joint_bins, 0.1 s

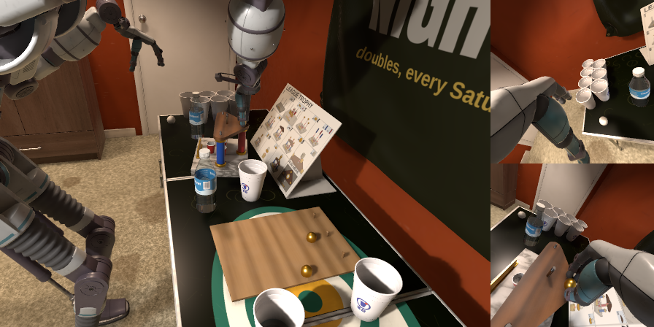R joints 136 4 -142 101 51 -3 64, 641 169 178, 1 1 -100, 33 94 1, 21, tips 21 35 154, 34 76 155, 9 77 155. L joints -15 31 62 143 48 -90 22, 314 581 284, 2 2 -100, -87 -50 -3, 119, tips 21 14 152, 30 -130 154, 6 -130 154. Torso joints 474. Base. Camera 333 -845 624, 26 81 -52, 96 -28 5

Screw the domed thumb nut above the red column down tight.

115 135 143 133 117 93 151 29 129 134 127 128 126 127 127 126 126 127 126 126 127 126 130 127 255 128 128 128 128 128 128 128 128 128 131 128 128 128
